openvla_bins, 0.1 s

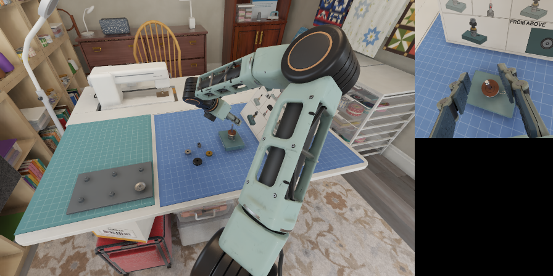R 106 -81 812, 52 22 83, 68 48 -55, 50. Base. Camera 615, 0 -75 -66

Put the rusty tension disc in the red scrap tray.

128 131 131 128 128 128 93 128 128 128
